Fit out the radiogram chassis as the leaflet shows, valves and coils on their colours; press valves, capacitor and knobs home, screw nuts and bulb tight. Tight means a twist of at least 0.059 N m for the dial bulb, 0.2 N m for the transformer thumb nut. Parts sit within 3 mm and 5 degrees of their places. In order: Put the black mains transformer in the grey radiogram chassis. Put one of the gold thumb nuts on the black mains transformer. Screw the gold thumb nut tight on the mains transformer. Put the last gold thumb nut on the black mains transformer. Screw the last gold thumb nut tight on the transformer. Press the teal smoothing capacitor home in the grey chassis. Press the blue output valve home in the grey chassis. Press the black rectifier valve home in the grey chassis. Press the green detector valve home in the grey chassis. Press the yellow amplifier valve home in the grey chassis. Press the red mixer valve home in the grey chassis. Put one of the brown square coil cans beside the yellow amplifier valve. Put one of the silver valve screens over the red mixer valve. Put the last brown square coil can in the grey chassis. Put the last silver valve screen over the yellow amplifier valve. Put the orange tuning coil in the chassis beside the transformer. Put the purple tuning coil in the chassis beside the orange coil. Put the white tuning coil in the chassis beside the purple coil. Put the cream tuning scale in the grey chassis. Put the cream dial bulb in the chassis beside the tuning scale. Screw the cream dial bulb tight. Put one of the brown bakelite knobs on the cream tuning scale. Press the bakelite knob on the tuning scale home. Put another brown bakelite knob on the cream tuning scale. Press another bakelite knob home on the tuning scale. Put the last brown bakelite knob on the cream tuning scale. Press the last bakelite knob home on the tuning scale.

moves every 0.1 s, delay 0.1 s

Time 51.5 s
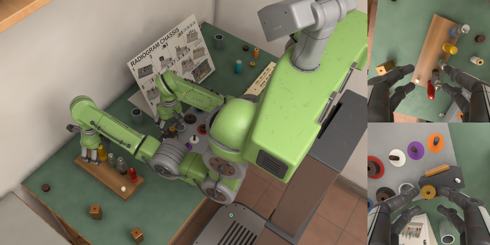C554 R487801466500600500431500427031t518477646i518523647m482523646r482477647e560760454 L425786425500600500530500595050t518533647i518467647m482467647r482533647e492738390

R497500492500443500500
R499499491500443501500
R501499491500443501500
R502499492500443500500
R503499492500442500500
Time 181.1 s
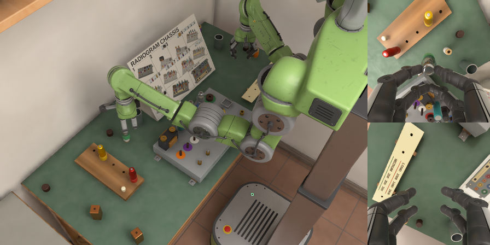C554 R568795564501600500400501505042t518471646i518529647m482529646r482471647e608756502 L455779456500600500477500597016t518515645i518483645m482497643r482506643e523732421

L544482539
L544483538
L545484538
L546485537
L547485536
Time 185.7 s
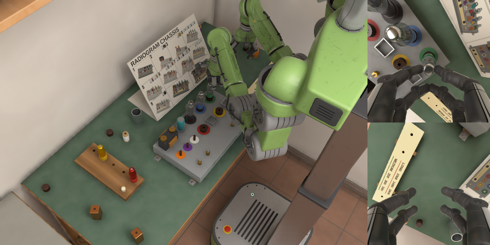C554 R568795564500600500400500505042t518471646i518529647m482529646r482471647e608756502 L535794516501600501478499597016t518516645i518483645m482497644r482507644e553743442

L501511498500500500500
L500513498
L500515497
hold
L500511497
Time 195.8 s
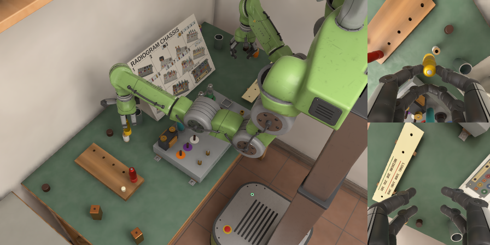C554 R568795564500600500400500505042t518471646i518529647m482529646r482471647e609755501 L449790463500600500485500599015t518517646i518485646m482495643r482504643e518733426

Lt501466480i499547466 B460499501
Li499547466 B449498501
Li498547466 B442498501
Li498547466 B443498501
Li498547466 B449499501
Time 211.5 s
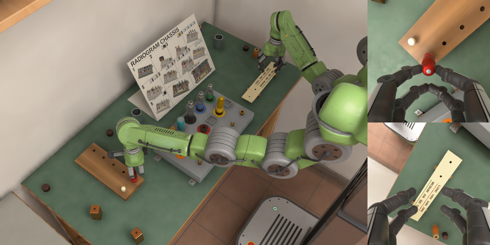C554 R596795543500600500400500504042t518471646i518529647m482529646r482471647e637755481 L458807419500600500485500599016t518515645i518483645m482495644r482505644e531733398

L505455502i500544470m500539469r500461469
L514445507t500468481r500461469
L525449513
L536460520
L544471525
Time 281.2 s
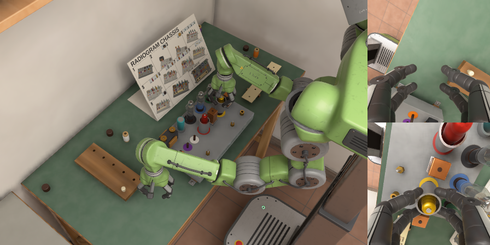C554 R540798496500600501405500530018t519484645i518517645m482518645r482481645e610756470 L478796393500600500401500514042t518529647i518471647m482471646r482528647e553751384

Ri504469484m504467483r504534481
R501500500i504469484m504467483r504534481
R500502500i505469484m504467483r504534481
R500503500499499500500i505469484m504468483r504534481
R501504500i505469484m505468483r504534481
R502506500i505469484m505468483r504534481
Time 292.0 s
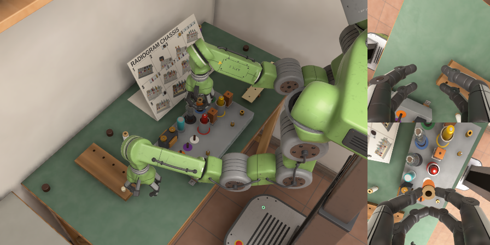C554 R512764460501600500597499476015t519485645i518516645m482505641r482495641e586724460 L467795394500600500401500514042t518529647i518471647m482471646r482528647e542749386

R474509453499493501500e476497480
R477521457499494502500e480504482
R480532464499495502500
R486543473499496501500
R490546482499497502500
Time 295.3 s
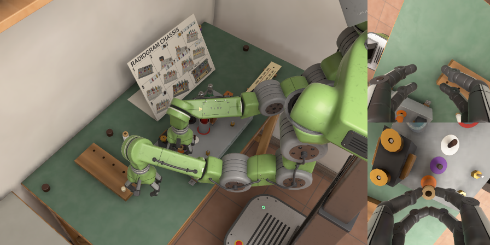C554 R498805438500600498599500488015t519485645i518516645m482505641r482495641e575739451 L468796395501600500401501514042t518529647i518471647m482471646r482528647e543750386

hold
hold
hold
R502501500t500520491i500470485m500481489r500520489 L501499500
Rt500507498i500489497m500493497r500507497
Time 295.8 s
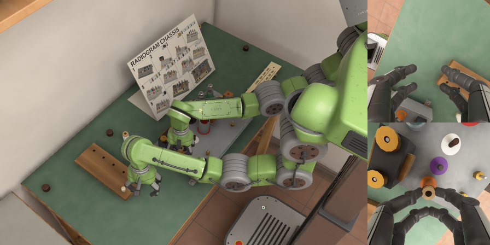C554 R498806438499600498599500488015t519485645i518516645m482505641r482495642e575739451 L468795395501600500401501514042t518529647i518471647m482471646r482528647e542750386

Rt500499500i500500501m500501500r500499500
Rt500499500i500501500
Rt500499499i500501499m500501499r500499499
R502501500t500499500i500502500m500501500r500499500
Rt500495500i500506500m500508501r500492501
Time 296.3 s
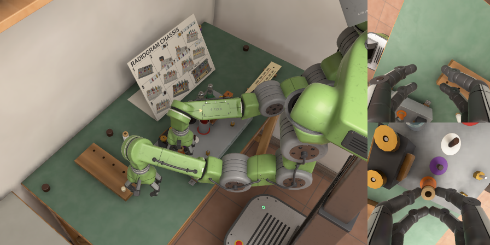C554 R499806438500600498599500488020t519482645i518518645m482508642r482492642e575740451 L468796395501600500401501514042t518529647i518471647m482471646r482528647e542750386

R502495501t500490501i500509501m500514503r500486503
R503474502i500506501m500515504r500485504
R504454504t500497501m500511503r500489503
R509445512500499500500i500501500
R516450523i500501500m500504501r500496501
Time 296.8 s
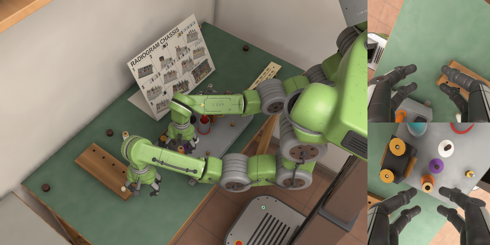C554 R500792440499600498599501488036t519473647i518526647m482524646r482476646e577736452 L468795394501600500401501514042t518529647i518471647m482471646r482528647e542750386

R524462534501498499500
R529475542502498499500
R532487547503497499500
R533493549503497499500
R534497550502497499500
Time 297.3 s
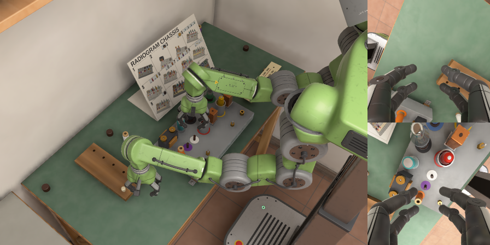C554 R513780461498600501600502492036t519474647i518526647m482526647r482474647e590736461 L468795395501600500401501514042t518529647i518471647m482471646r482528647e542750386

R533498550502498499500
R533500550502498499500
R533501550503497499500
R534502550503497499500
R534502550503497499500
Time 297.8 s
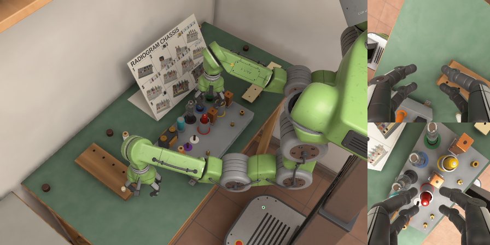C554 R527780484498600504600502496036t519474647i518526647m482526647r482474647e601737467 L468795395501600500401501514042t518529647i518471647m482471646r482528647e542750386

R534504550
R533505550502498500500
R533507550503497500500
R532507550503497500500
R533509549503497499500
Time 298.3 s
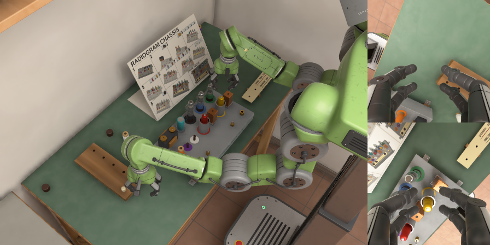C554 R543783509498600507600502501036t519474647i518526647m482526647r482474647e611739472 L468795395501600500401501514042t518529647i518471647m482471646r482528647e542750386

R532510548
R532511549503498499500
R532511549503497500500
R532511549503497500500
R531511547503498500500
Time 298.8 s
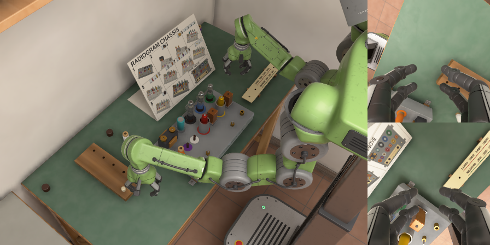C554 R560789537498599510600501506036t519474647i518526647m482526647r482474647e617742479 L468795395500600500401501514042t518529647i518471647m482471646r482528647e542750386

R529511544503498500500
R526513539
R520517530502498500500
R514522521
R508522511
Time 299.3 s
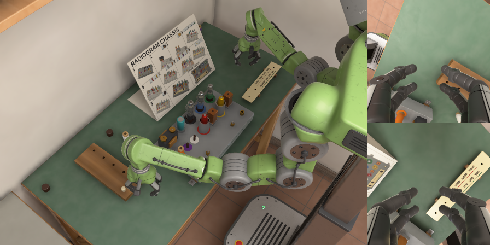C554 R571797555498599512600501509036t519474647i518526647m482526647r482474647e618744485 L468795395500600500401500514042t518529647i518471647m482471646r482528647e542750386

R504516504
R501508500
R501503500501500500500
hold
hold
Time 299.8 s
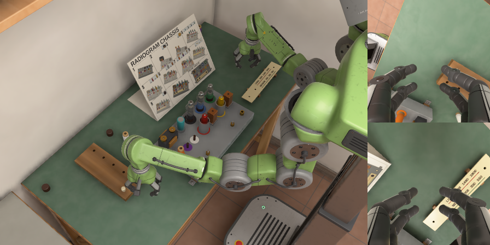C554 R572802557498599513600501509036t519474647i518526647m482526647r482474647e618746486 L468795395500600500401500514042t518529647i518471647m482471646r482528647e542750386

hold
R501499499
B502499500
B508497500
B518493501
B528489501
B537485501
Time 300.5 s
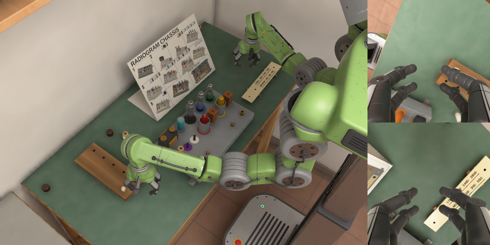C554 R570801559497599514600501509036t519474647i518526647m482526647r482474647e614746491 L466795397500600500401500513042t518529647i518471647m482471646r482528647e539750391

B544482501
B550480502
B553479502
B555478502
B555478502
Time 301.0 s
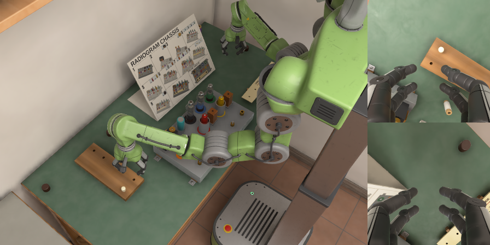C554 R555802583498599513600501510036t519474647i518526647m482526647r482474647e600746514 L451795420501600500401501513042t518529647i518471647m482471646r482528647e524750414

B553478502
B550480501
B544482501
B537485501
B528488501
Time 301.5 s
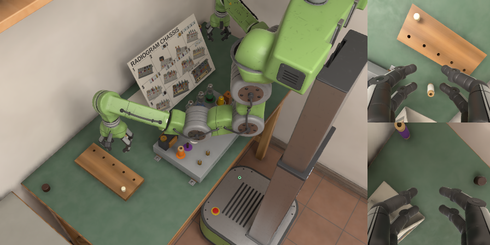C554 R539802606498599513599501510036t519474647i518526647m482526647r482474647e586746536 L437796443501600499401501512042t518529647i518471647m482471646r482528647e511750435

B519493500
B509497500
hold
hold
hold
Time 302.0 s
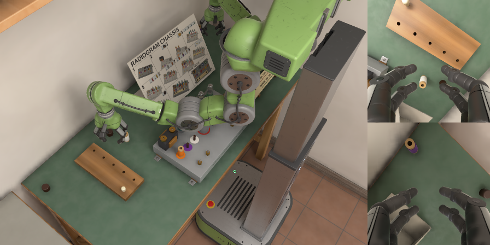C554 R536802611498599513599501510036t519474647i518526647m482526647r482474647e583746540 L434795448500600500401500512042t518529647i518471647m482471646r482528647e509750440

hold
hold
hold
hold
hold
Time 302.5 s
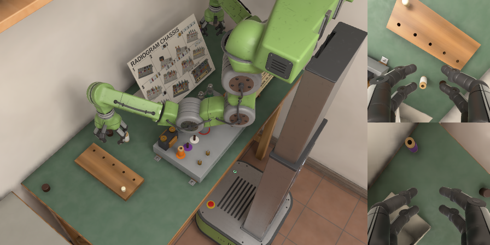C554 R535802611498599513599501511036t519474647i518526647m482526647r482474647e583746541 L433796448501600500401501512042t518529647i518471647m482471646r482528647e508750440

hold
hold
R492504516501499500500
R482508533
R477510543502499500500
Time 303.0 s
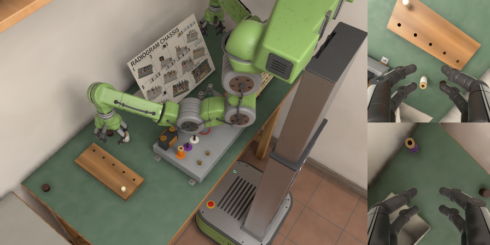C554 R534803615498599514599501511036t519474647i518526647m482526647r482474647e579745546 L434795448500600500401500512042t518529647i518471647m482471646r482528647e508750440

R478510542502499500500
R482509536503498501500
R486508529
R491512520502499501500
R494515514
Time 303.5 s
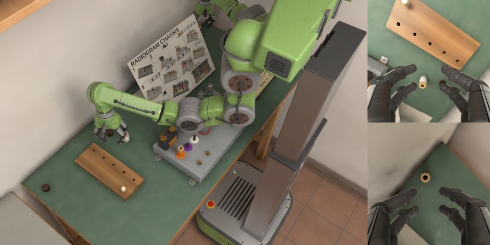C554 R523809633498599516599500513036t519474647i518526647m482526647r482474647e569741561 L433795448500600500401500512042t518529647i518471647m482471646r482528647e508750440

R497516507
R499512503
R500507500
hold
R501499499501500500500
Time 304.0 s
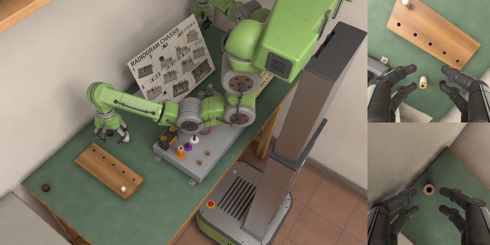C554 R522815636498599516599500514036t519474647i518526647m482526647r482474647e567741563 L433795448500600500401500512042t518529647i518471647m482471646r482528647e508750440

hold
hold
hold
R501500499
R501504499
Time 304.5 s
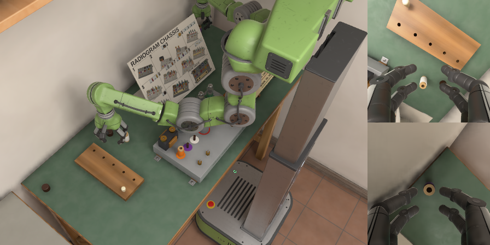C554 R522815636498598517599500514036t519474647i518526647m482526647r482474647e568741563 L433795448500600500401500512042t518529647i518471647m482471646r482528647e508750440

R502511499
R503514499
R502512499
R501508499
hold
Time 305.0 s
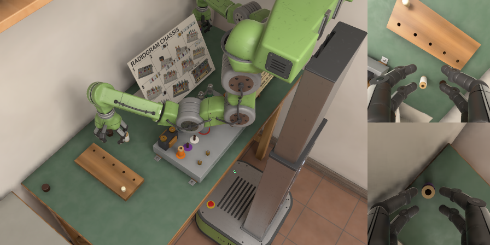C554 R522821636498599517599500514036t519474647i518526647m482526647r482474647e567742564 L433795448500600500401500512042t518529647i518471647m482471646r482528647e508750440

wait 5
R500499499
hold
hold
hold
Rt500506500i500495500m500494500r500506500
Rt500511500i500489500m500489500r500512500
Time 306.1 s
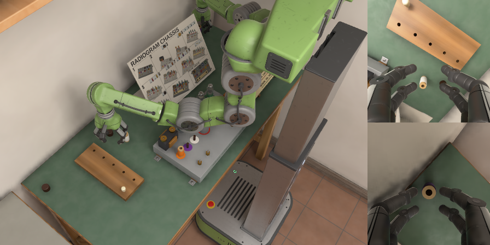C554 R522821636498598517599500514036t519474647i518526647m482526647r482474647e567743563 L433795448500600500401500512042t518529647i518471647m482471646r482528647e508750440

Rt500511500i500488500m500488500r500512500
Rt500509497i500486496m500487496r500514496
Rt500520490i500472486m500473486r500527486
Rt500526486i500463478m500468480r500532480
R505492493500497500500t500523488i500467481m500479487r500521487
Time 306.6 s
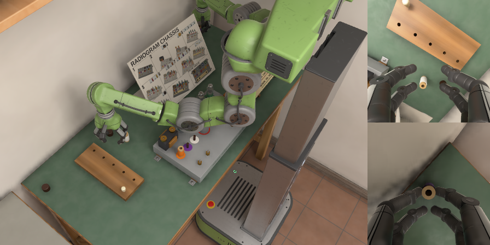C554 R522821636498598517599500514017t519484646i518517646m482506642r482494642e567743563 L433795448500600500401500512042t518529647i518471647m482471646r482528647e508750440

R512479482499492500500t500524488i500466481m500479488r500521487
R519469471499488499500m500478488
R523466466499486499500t500525488i500465481r500522487
R523468464498486499500
R522471466498486499500
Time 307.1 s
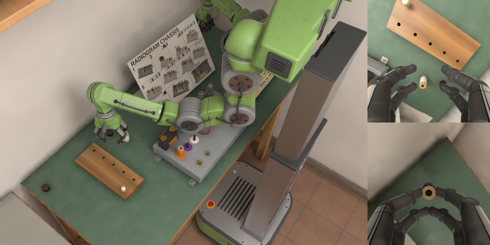C554 R529809625495599516595500530015t518485646i518516646m482505642r482495642e578746550 L434795448501600500401501512042t518529647i518471647m482471646r482528647e508750440

R519474470498487499500t500523489i500466482m500479488r500521488
R516479476498489499500t500522489i500467483m500480489r500520489
R512483482498491499500t500521490i500468484m500481490
R509488487498494499500i500469484m500482490r500519489
R506493491i500470485r500518490
